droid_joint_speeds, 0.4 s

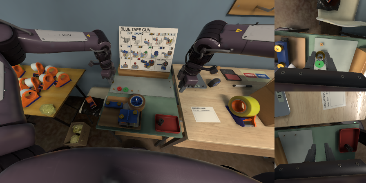R joints 128 39 -125 105 -74 25 60, 484 -206 1033, 0 -1 -100, -100 0 0, 25. L joints 116 32 -129 84 -68 24 49, 558 233 968, 0 0 -100, 100 0 0, 27. Torso joints 735. Base. Head 6 53. Camera 131 8 1438, 60 6 -80, 10 -100 0

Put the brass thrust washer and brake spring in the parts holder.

[0.00, 0.00, 0.00, 0.01, 0.00, 0.00, 0.00, 0.78, -0.21, 0.04, 0.09, -0.08, 0.01, -0.15, -0.08, 0.83, 0.000, 0.000, 0.000, 0.000, 0.00, 0.00]
